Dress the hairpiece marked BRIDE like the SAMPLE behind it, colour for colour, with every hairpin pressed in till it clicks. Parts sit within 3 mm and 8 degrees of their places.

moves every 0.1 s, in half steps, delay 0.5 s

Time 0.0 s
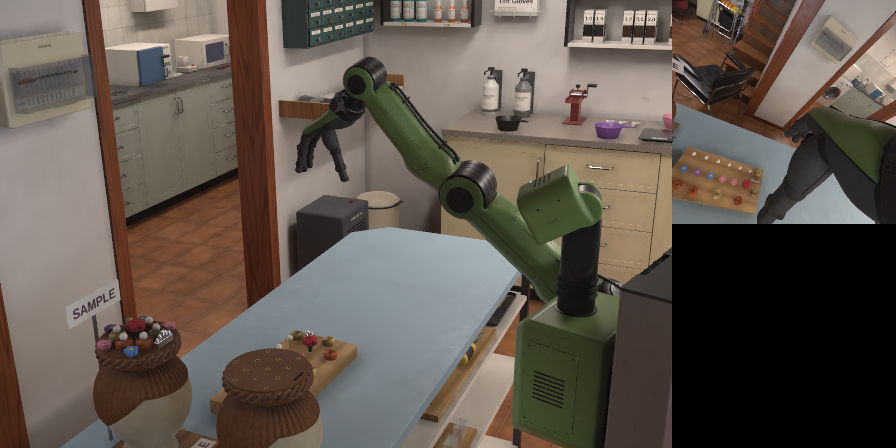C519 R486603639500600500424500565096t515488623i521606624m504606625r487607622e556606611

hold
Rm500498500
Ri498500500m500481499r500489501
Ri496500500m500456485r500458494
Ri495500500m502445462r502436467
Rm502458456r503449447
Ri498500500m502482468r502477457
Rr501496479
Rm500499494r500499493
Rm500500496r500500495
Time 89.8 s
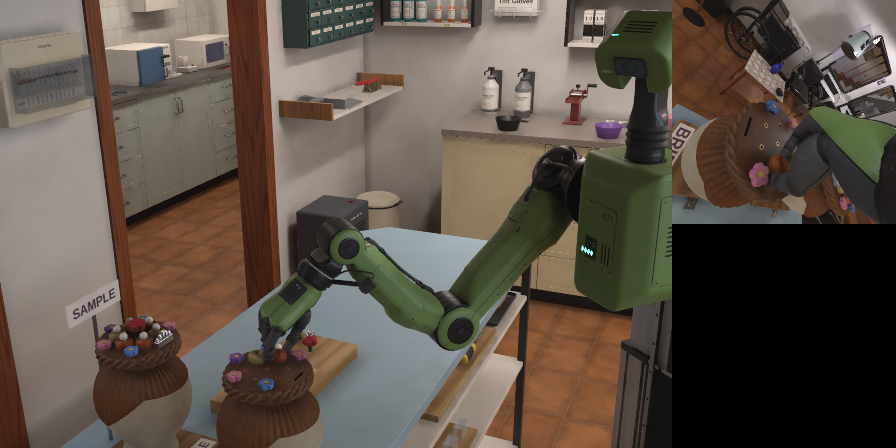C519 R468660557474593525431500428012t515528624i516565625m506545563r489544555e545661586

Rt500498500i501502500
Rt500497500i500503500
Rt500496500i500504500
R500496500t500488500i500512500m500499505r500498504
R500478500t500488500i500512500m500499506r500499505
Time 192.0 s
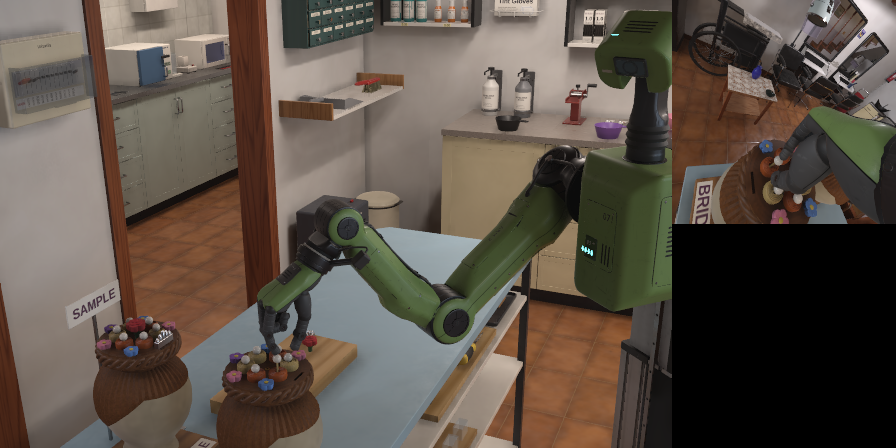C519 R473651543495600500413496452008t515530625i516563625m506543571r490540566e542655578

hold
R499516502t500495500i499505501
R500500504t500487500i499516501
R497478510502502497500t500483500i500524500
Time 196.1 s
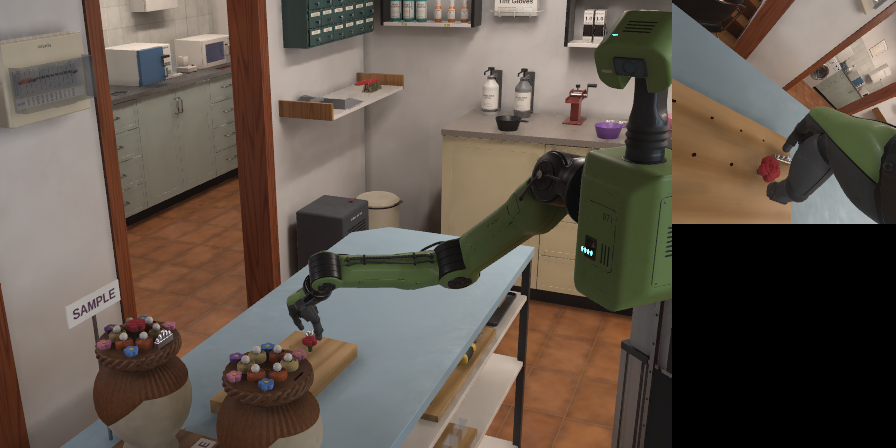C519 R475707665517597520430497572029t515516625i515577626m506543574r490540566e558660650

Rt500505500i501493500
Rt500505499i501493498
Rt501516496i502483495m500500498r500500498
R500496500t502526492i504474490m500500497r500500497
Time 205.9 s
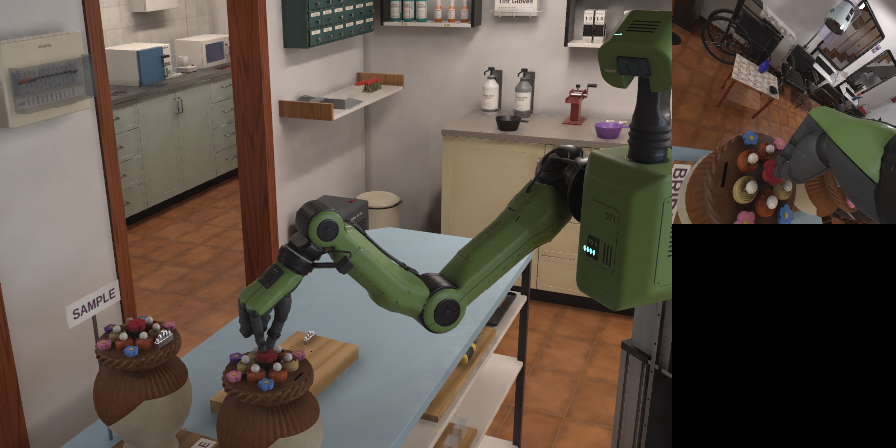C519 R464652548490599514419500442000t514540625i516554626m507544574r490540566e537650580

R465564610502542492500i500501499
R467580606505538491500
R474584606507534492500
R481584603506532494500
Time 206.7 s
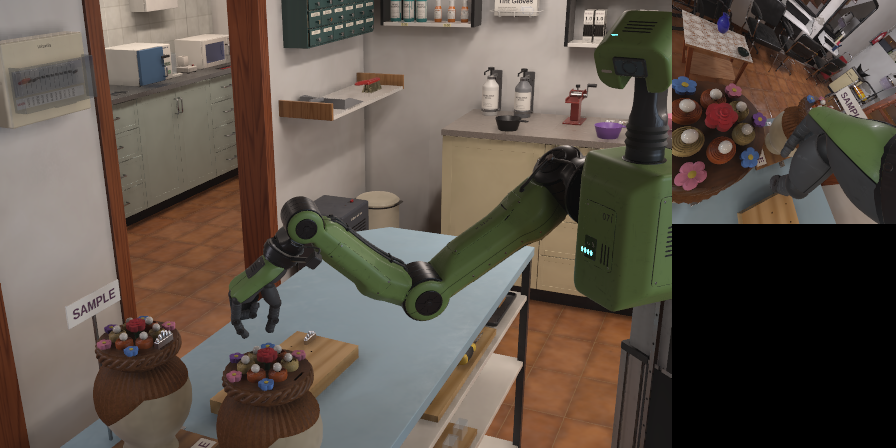C519 R456662579506598516403510479017t515524624i515569625m507544574r490540566e534652600

R503528534
R502510515503502499500
hold
R500500500
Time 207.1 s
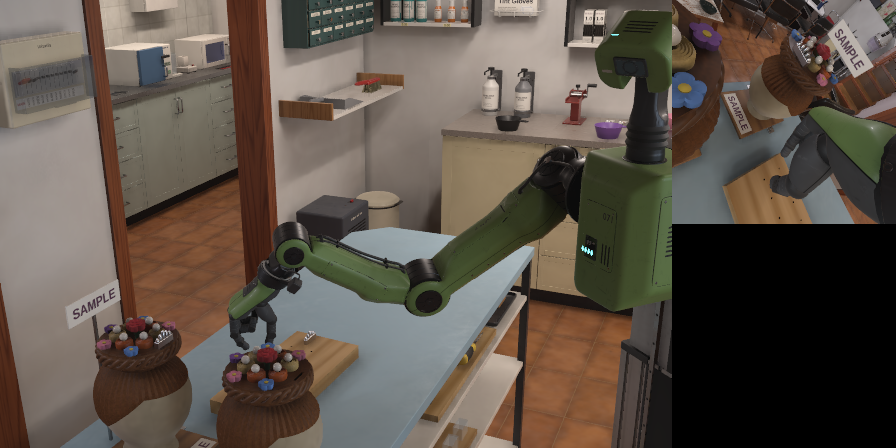C519 R453680599514597519401514499017t515524624i515569625m507544574r490540566e536656612

hold
hold
B499500500
B490500503
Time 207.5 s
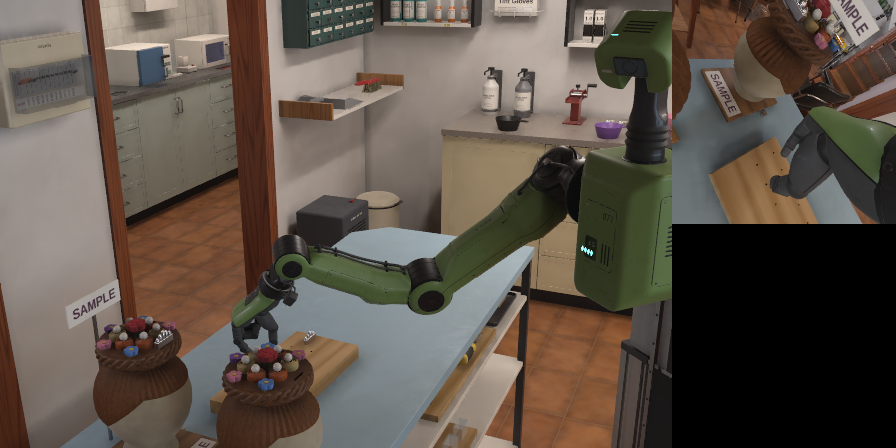C519 R454685606515597520401515504017t515524624i515569625m507544574r490540566e537657614

B476500506
B465500507
B464500505
B475500503
hold
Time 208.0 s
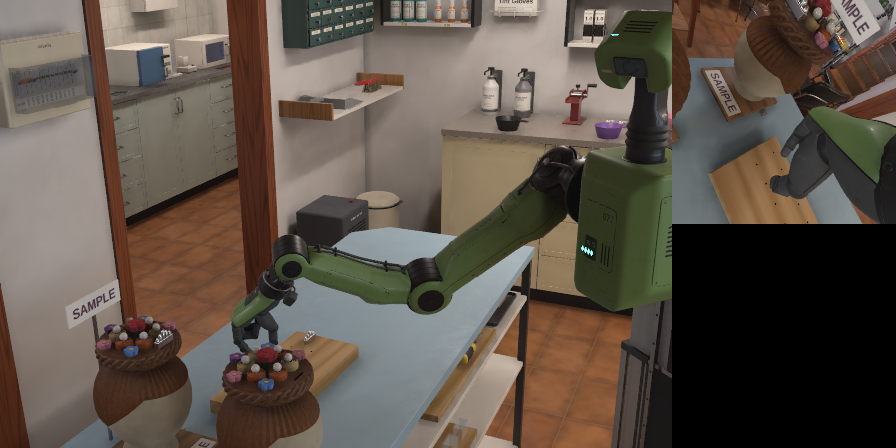C519 R454686605516597521401515503017t515524624i515569625m507544574r490540566e538657614

hold
hold
hold
hold
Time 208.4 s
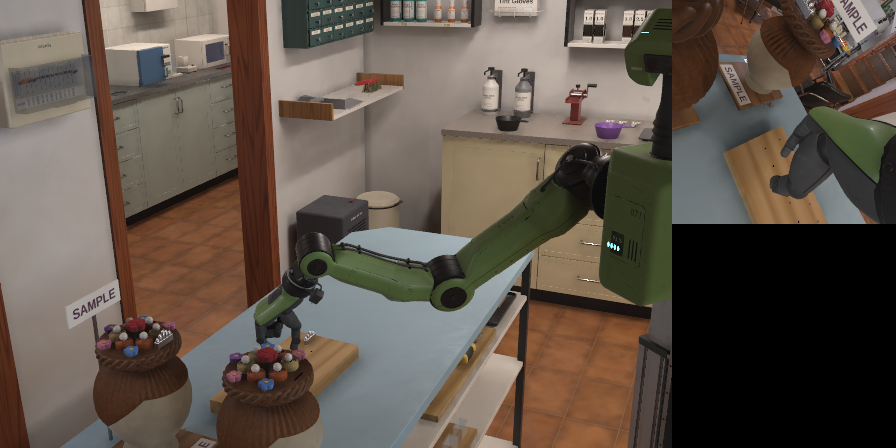C519 R468684607514597521401514501017t515524624i515569625m507544574r490540566e550657618

hold
hold
hold
hold
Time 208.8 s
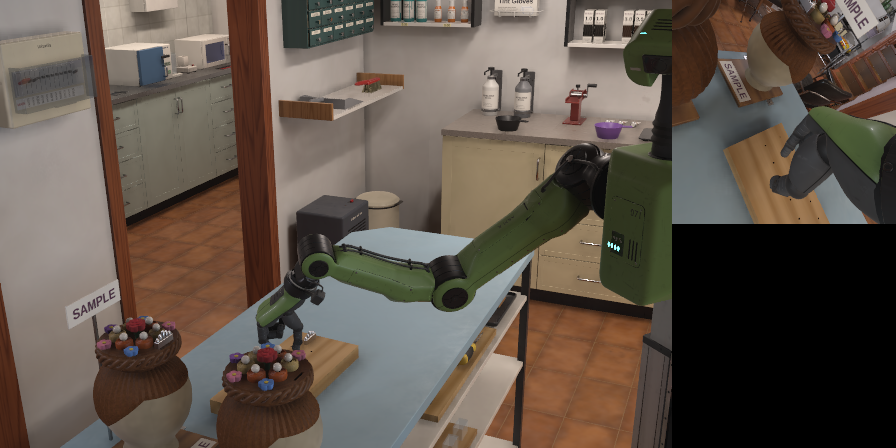C519 R466686607515597521401515502017t515524624i515569625m507544574r490540566e550657618

hold
R501502522502504501500
R500506547506508501500
R502514575509512501500
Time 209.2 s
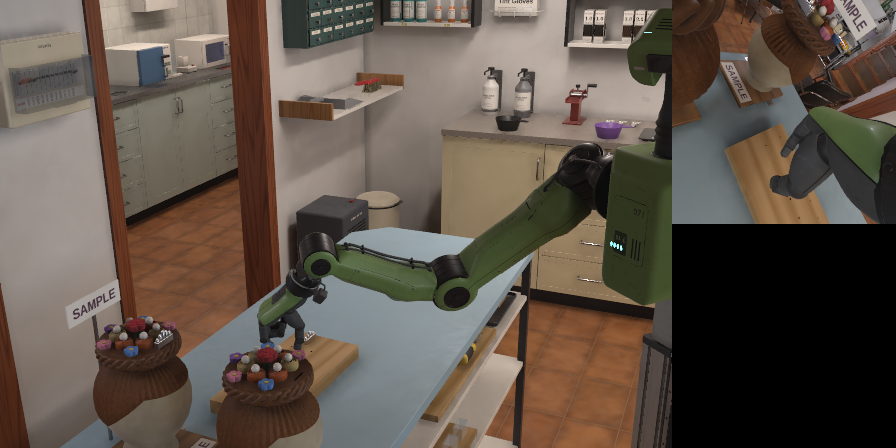C519 R466685607515597521401515501017t515524624i515569625m507544574r490540566e550657618

R503518597511518502500
R504524614511522504500
R506528620511524504500
R509530622511524504500
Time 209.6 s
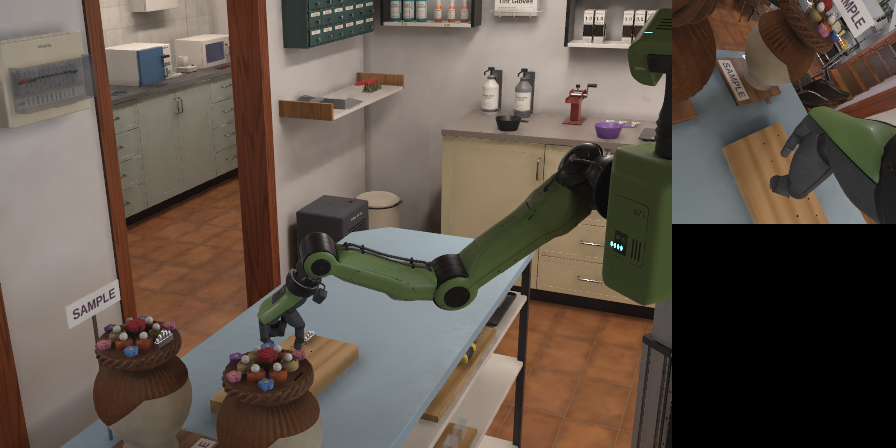C519 R466686611515596522401514504017t515524624i515569625m507544574r490540566e550657620

R512532621510526506500
R513536619509526508500
R515540616508526507500
R517544608505526508500
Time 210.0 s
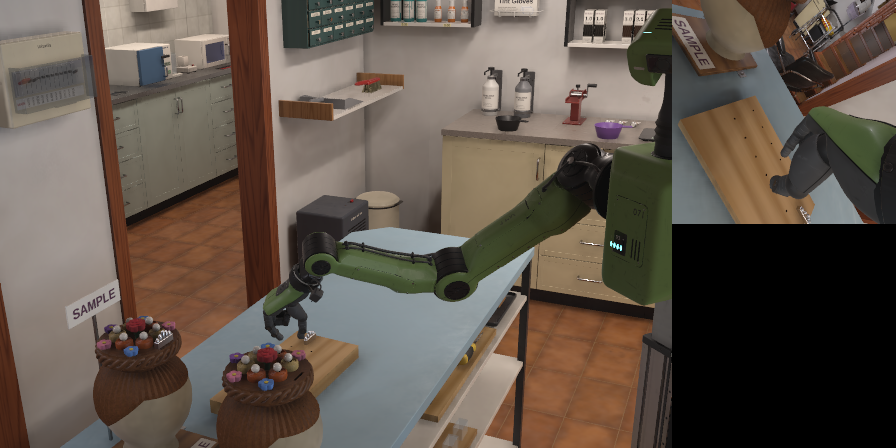C519 R467690631517595527402512518017t515524624i515569625m507544574r490540566e552657629

R520542596504524509500
R518536571502518508500
R515526546501512505500
R508514521501508503500
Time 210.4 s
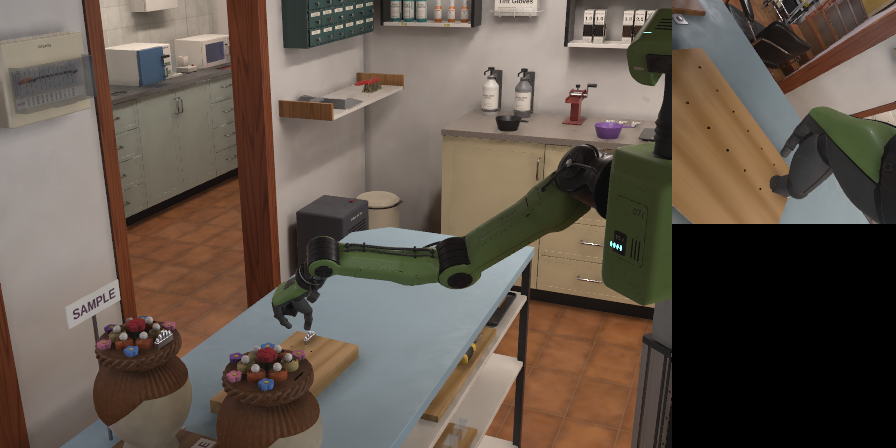C519 R470699660519593530408505539017t515524624i515569625m507544574r490540566e557655644

R503502507
R500498500500500500500
hold
R500502500t500504500i500496500
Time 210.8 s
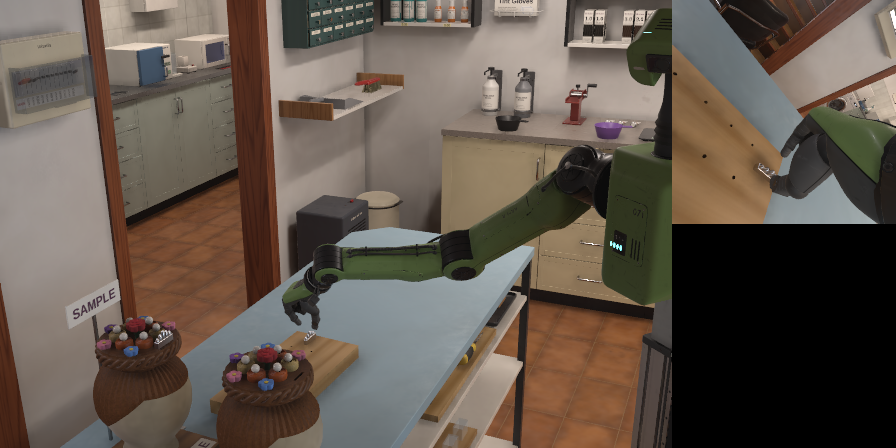C519 R473707676518594529415500552017t515524624i515569625m507544574r490540566e560655650

R501512498500496500500t500505500i500495500
R502522497500494500500i500495500
R504530498500492500500t500504500i500495500
R503534499500492500500t500504500i500495500
R501528498500492500500i500495500
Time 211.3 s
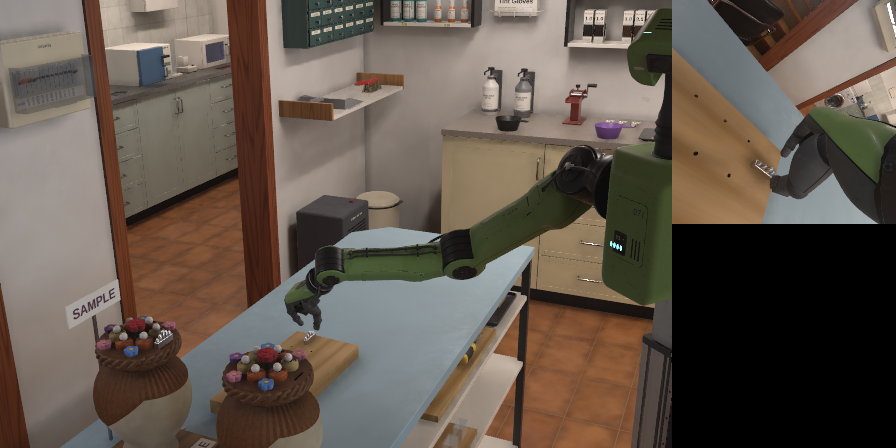C519 R474707677518594529415500553017t515524624i515569625m507544574r490540566e560654650

R499516497t500504500i501494500
R500506500500498500500t500504500i501494500
Rt500504500i501494500
Rt500504500i501493499
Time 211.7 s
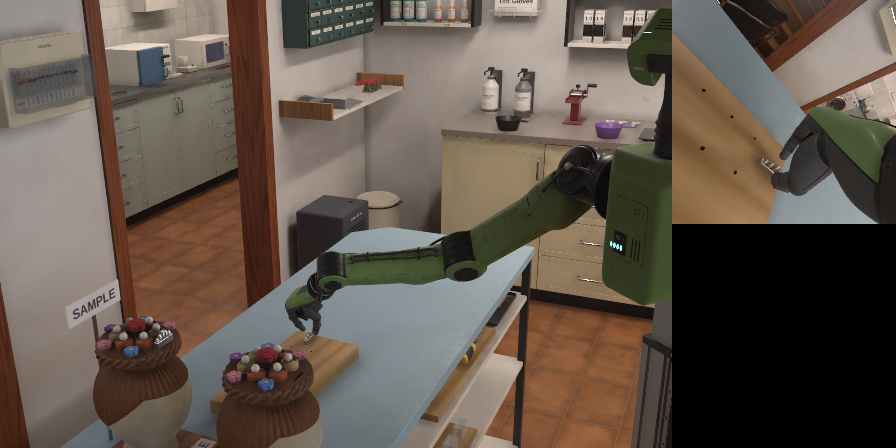C519 R474711677517594530413500550009t515529624i515564626m507544574r490540566e561656650

Rt500503499i500495498
Rt501507498i501492497m500500497r500500497
Ri501494498
Rt501504499i501496499m500500497r500500497
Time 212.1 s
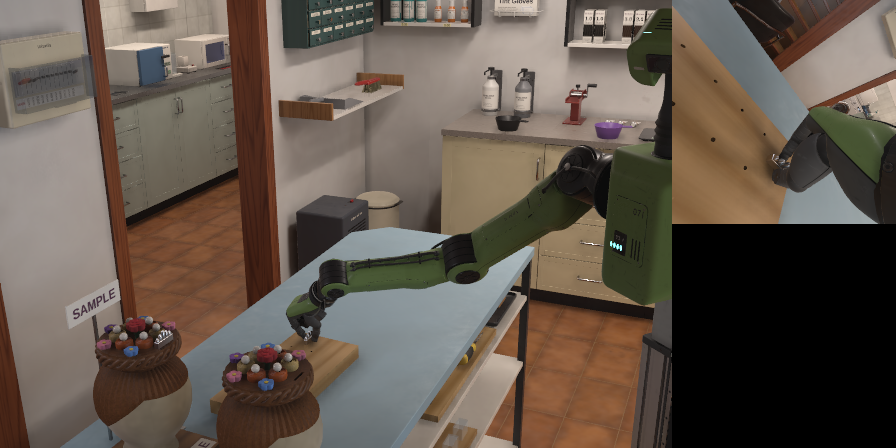C519 R474715677516594530412500547001t515534624i516557626m507544574r490540566e561656649

Rm500500497r500500497
R500502500r500501498
Rr500501498
hold
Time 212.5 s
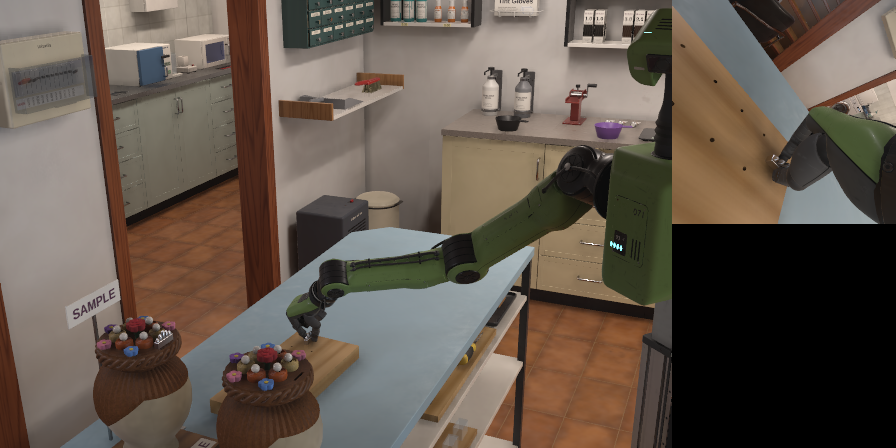C519 R474715677516594530412500547000t515534624i516555626m507544572r490540564e561656649

Rt500505498m500500499
Rt500506498i500495498
Rt500508498i501492498m500500498r500501499
R500492500500502500500t501509498i501492497m500500498r500501498
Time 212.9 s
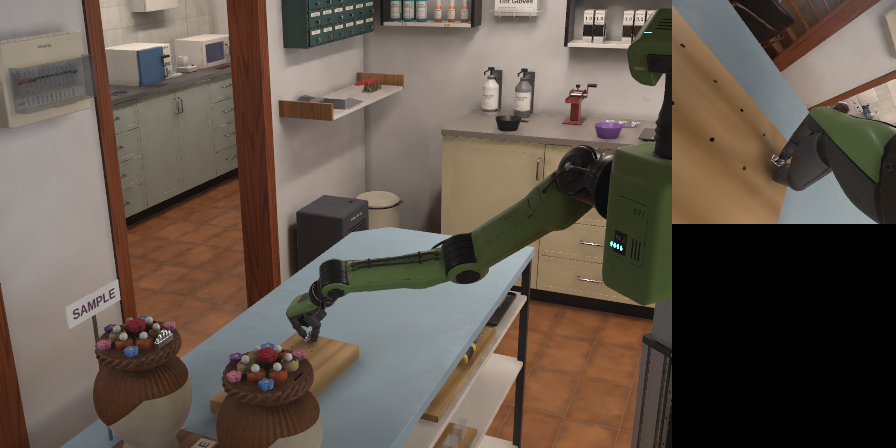C519 R474715677516594530412500547001t515534625i516555626m507544569r490541561e561656649

R500474500500508500500m500500497r500501498
R500450504500514500500t501507498
R499426509500520500500t501505499i501495499m499500500
R501406522501528498500m500500502r500499501
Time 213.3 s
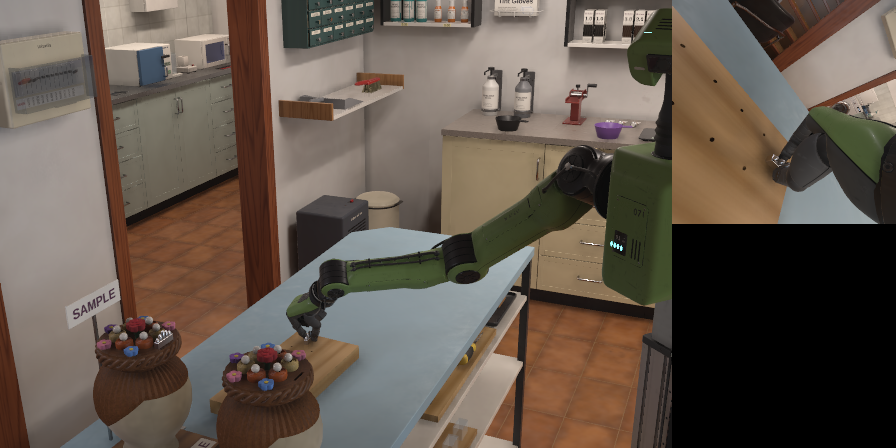C519 R474715677516594530412500547000t515534624i516555626m507544568r490541560e561656649

R504392540501534498500m500500502
R512390554501538498500i501494498r500499502
R520392563500538500500
R529396569502538501500
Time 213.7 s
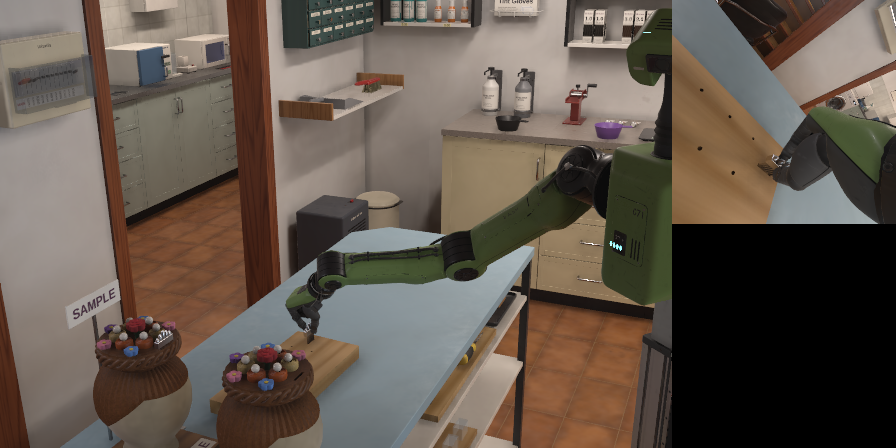C519 R474706677518594529416500555000t515535624i516556626m507544565r490542558e560654651

R537398571503536499500
R542402569503536499500
R549406571502536501500
R554408569503534499500
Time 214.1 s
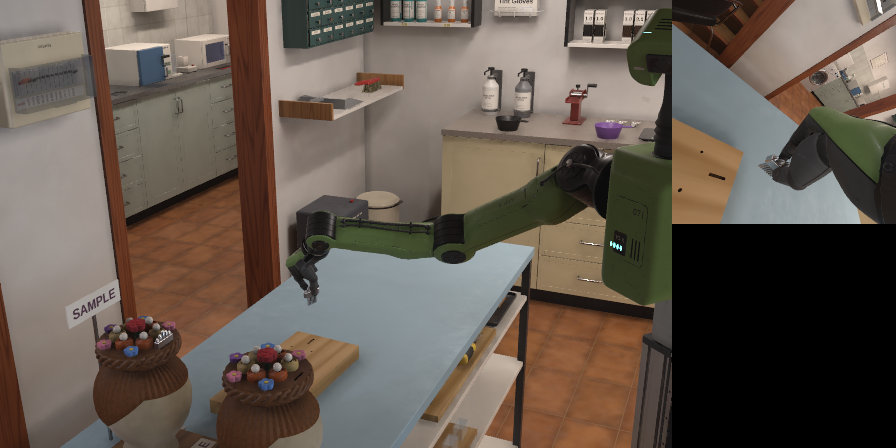C519 R476683688526594523434500575000t515534625i516555626m507544567r490541560e555644655

R560410568504532500500
R560414564504530500500
R560420559503528502500
R553434548503524502500
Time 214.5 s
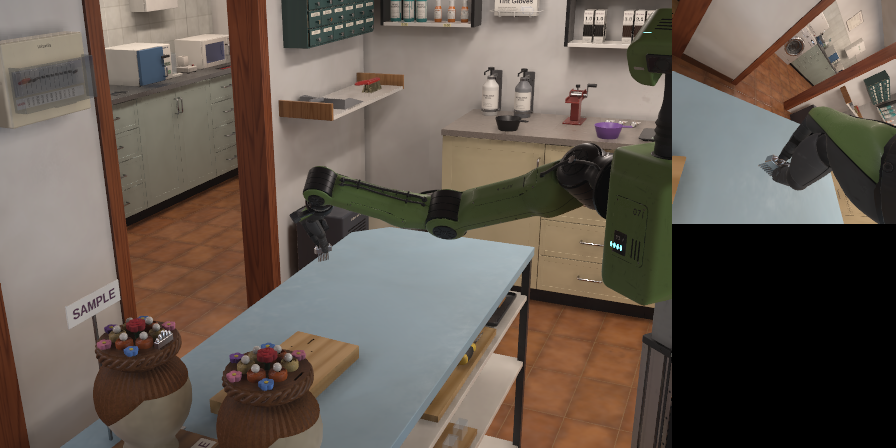C519 R485662703530594516456499590000t515534625i516555626m507544567r490541560e553632663

R539454532504516500500
R524474519503510499500
R510490506
R503498499
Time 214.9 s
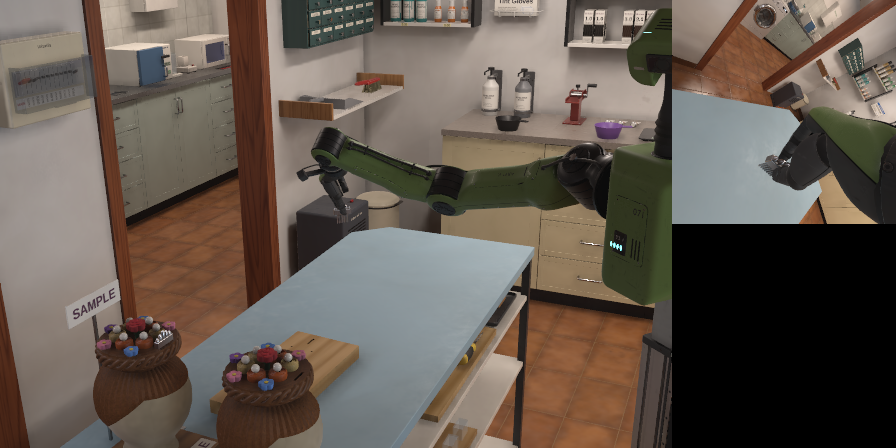C519 R498643716532594511478496597000t515534625i516555626m507544567r490541560e556622670

hold
hold
B500500502
B498500508
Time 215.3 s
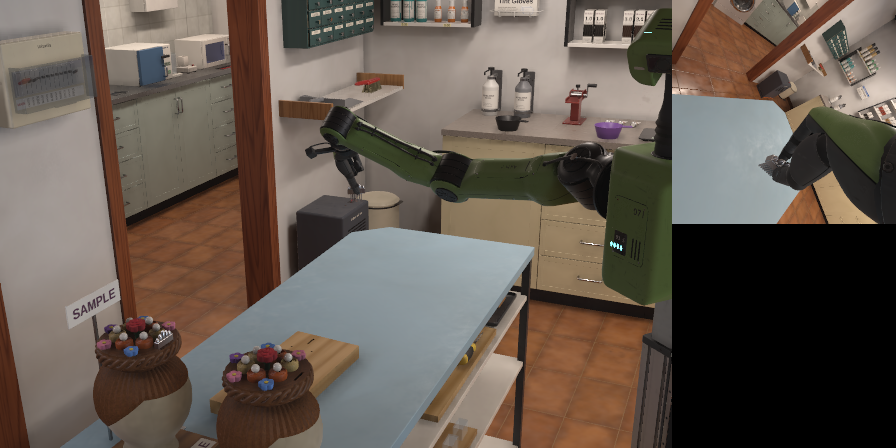C519 R504637721533594510487495599000t515534625i516555626m507544567r490541560e558618674

B496500517
B494500527
R499498497 B492500536
B490500544
R498500496 B488499551
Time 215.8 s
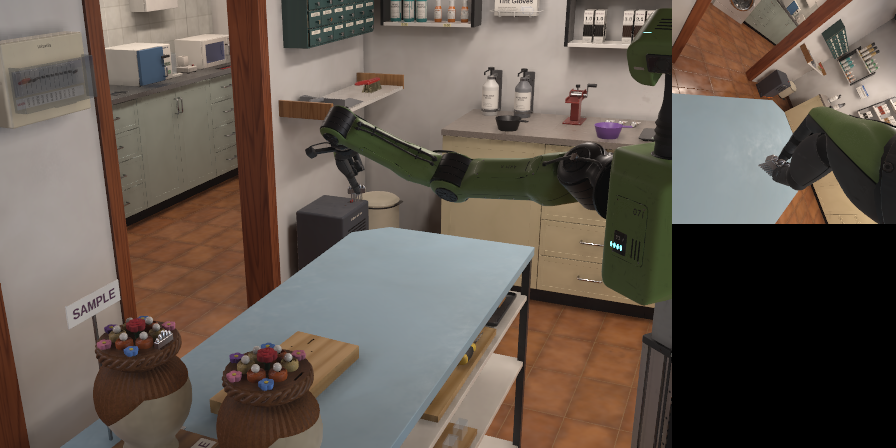C519 R503637721533594510486494599000t515534625i516555626m507544567r490541560e558618673

R499500497 B486499558
B485499564
R501498498502500501500 B484499569
B483499574
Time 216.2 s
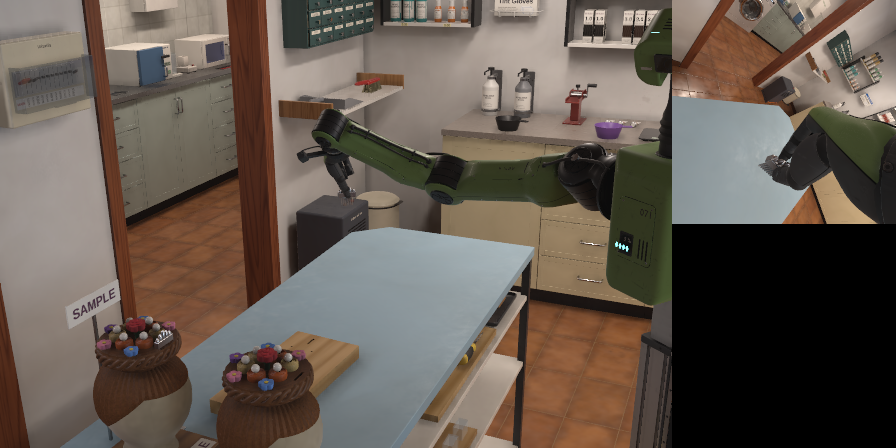C519 R494637709532594513478494597000t515534625i516555626m507544567r490541560e552618665

B482499578
B481499581
R501500498 B480498583
B480498585
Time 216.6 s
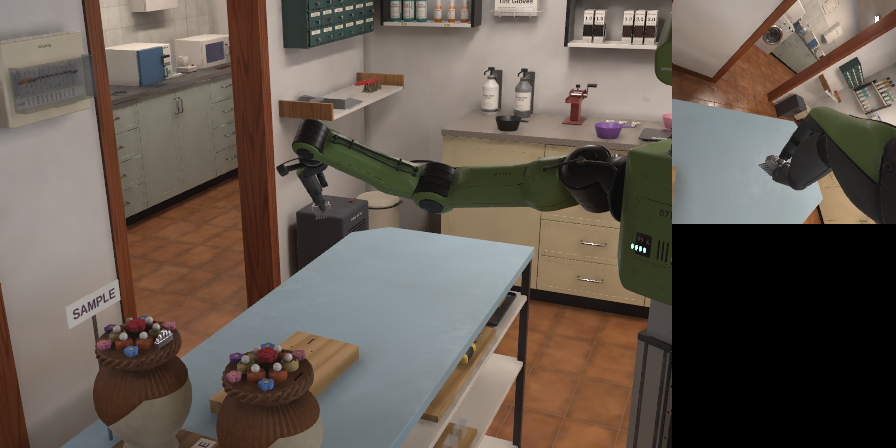C519 R479637682529594518461494592000t515534625i516555626m507544567r490541560e543618649

B481498584
B481498582
B481498580
B482498576
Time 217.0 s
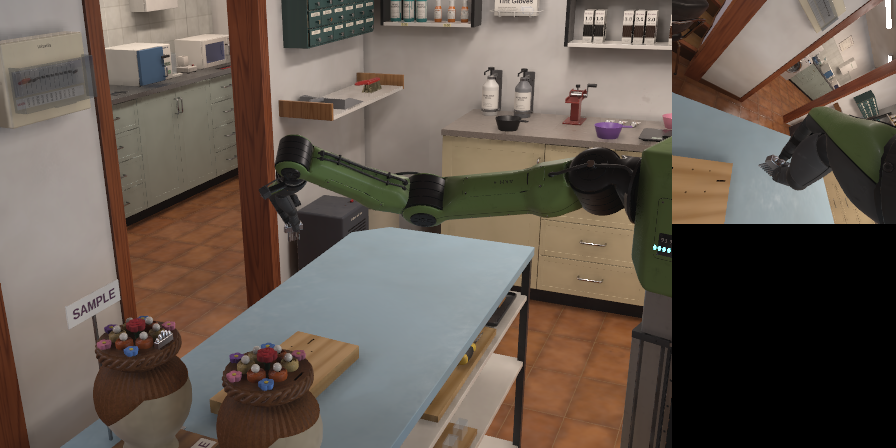C519 R467637645524594525441494580000t515534625i516555626m507544567r490541560e537619627

B483499571
R500498500 B484499567
B486499562
B487499556
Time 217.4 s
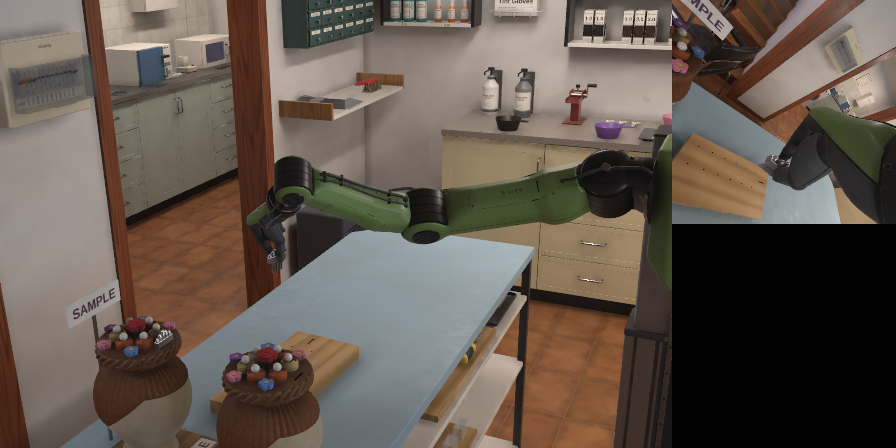C519 R463637601517594530422494563000t515534625i516555626m507544567r490541560e536619602

R500500500 B489499548
R499500502 B491499541
B493499532
R499498502 B494499523
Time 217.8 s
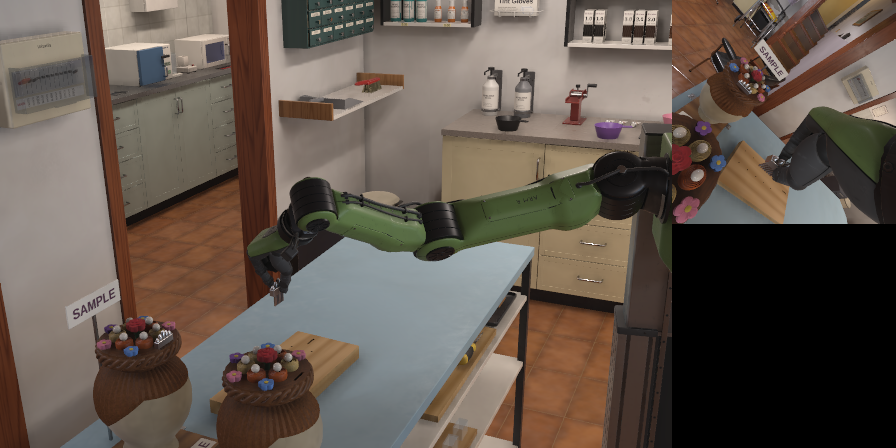C519 R469637566510594533411494545000t515534625i516555626m507544567r490541560e540619582

B496499514
R498500503 B499499506
hold
R500500500
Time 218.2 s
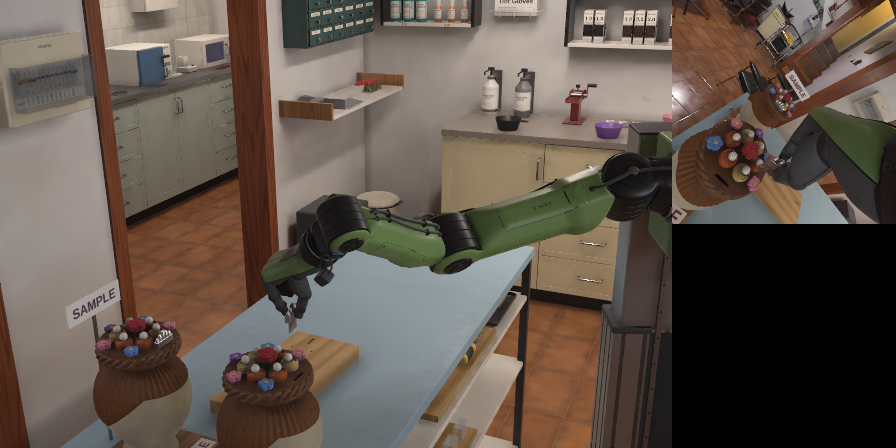C519 R477637544505594534406494532000t515534625i516555626m507544567r490541560e544619571

hold
hold
R502498501500500500500
hold
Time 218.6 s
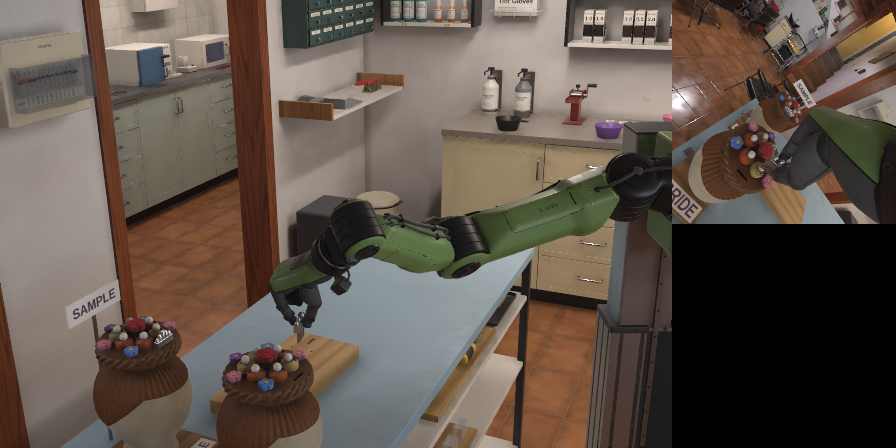C519 R479637539504594534405494529000t515534625i516555626m507544567r490541560e545618569

hold
R495516504503502502500 B500500500
R491534511504508505500
R491554515500516500500
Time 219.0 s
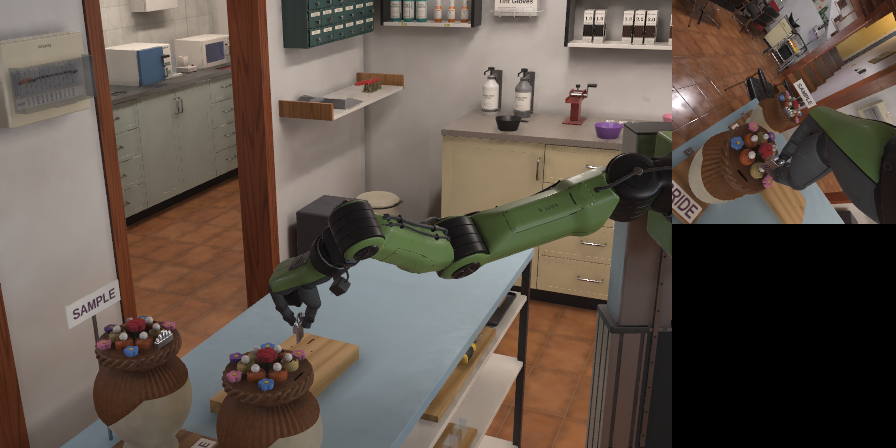C519 R479637539504594534405494529000t515534625i516555626m507544567r490541560e545618568

R494566518498524496500
R497560512497520498500
R500544504498512499500
R502522501
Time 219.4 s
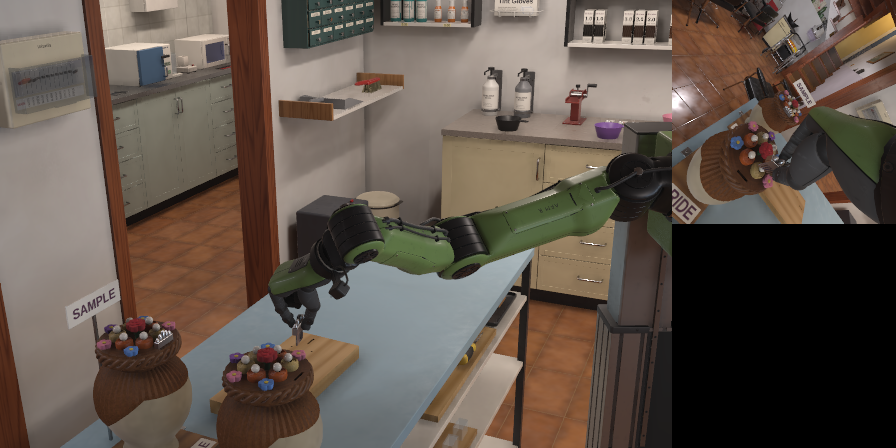C519 R478640540504593536405492531000t515534625i516555626m507544567r490541560e545620569

hold
hold
hold
hold
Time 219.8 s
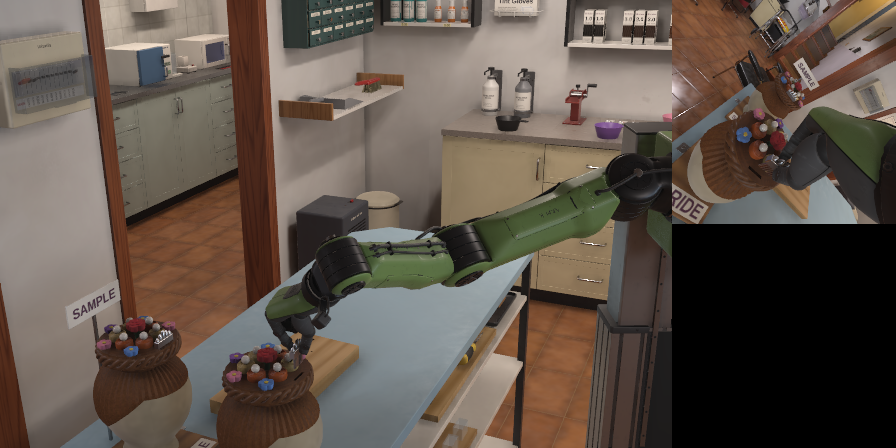C519 R477652542510594533410494544000t515534625i516555626m507544567r490541560e547622567

hold
R500498500
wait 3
R501502498
R501508498
R501510498499502502500
R500510500
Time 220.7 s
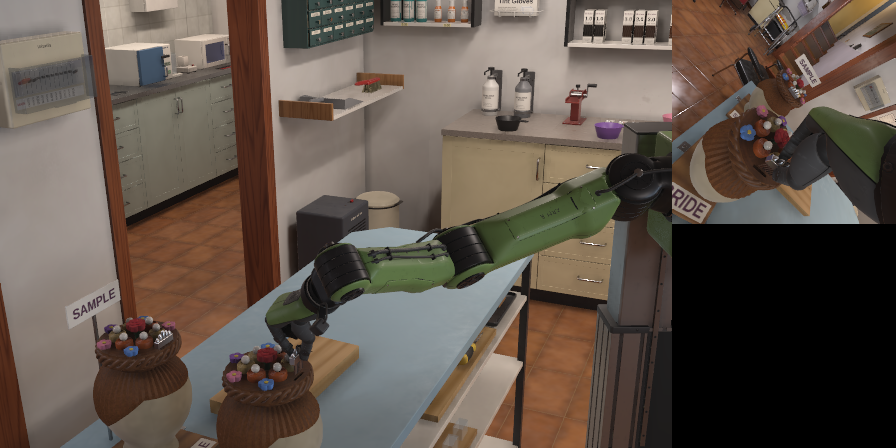C519 R477653542510594533410494544000t515534625i516555626m507544567r490541560e547622567

R500510500500502500500
R502510501
hold
R500502500
hold
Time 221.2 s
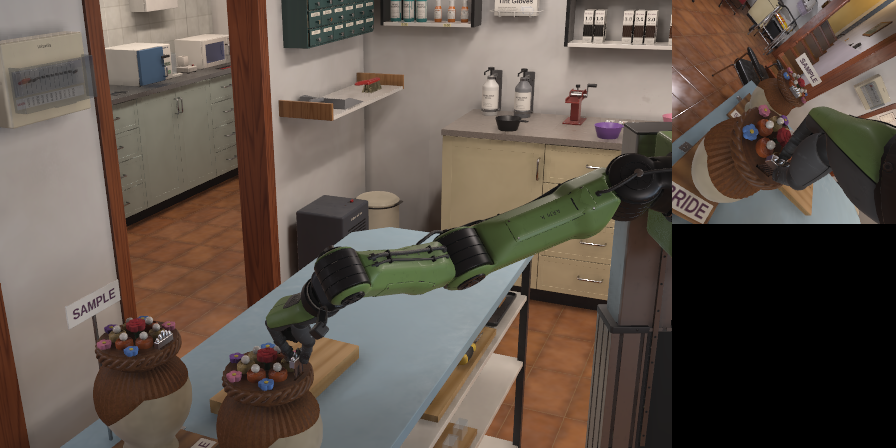C519 R477654542510594533411494545000t515534625i516555626m507544567r490541560e547623567

hold
R501510498
R501518498500502500500
R501520498
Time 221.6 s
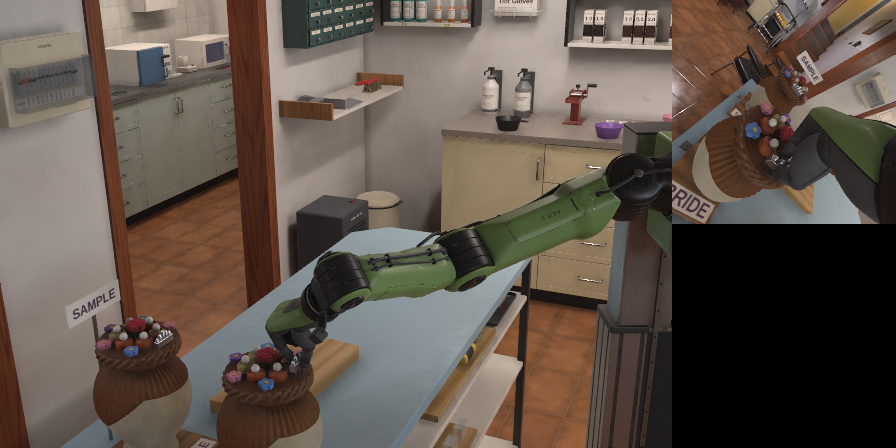C519 R477656542510594533411494546000t515534625i516555626m507544567r490541560e547624567

R500516500
R500510500
hold
hold
R500498500t501504499i500496499m500500501
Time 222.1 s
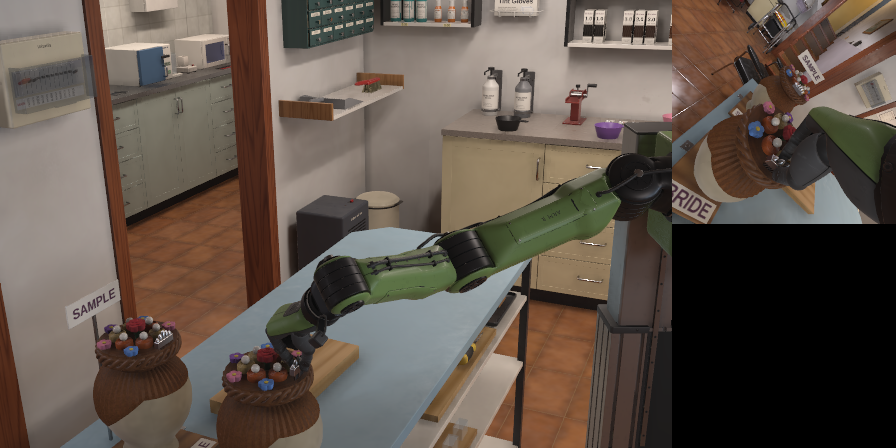C519 R477659542511594532412494546000t515534625i516555626m507544567r490541560e548625566

Rt500501500i500499500m500500501
R500494500t500499500i500501500m500500499
R500490500t500498500i500502500m500500499
R502486501t500497500i500503500
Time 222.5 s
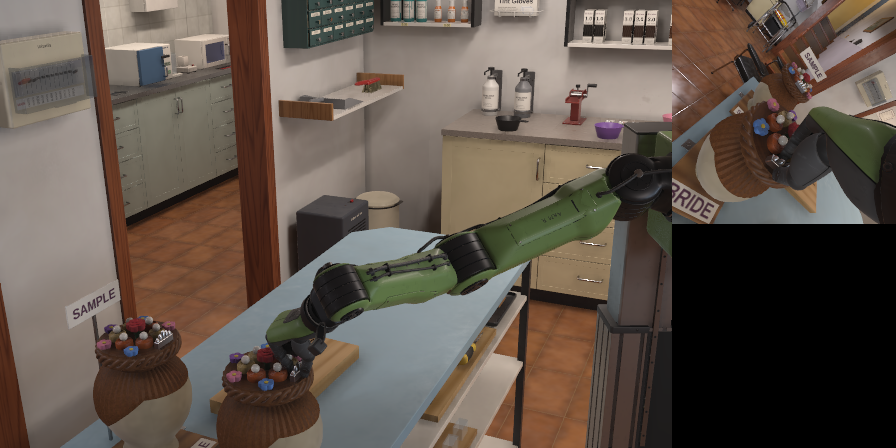C519 R477661542511594533412494546000t515534625i516555626m507544567r490541560e548625566

R503480499500498500500t500496500i500504500
R501474498500496500500t500497500i499505500m500500502r500499503
R500470500500496500500t500500499i499504499r500499504
R502478501m500500502r500499504
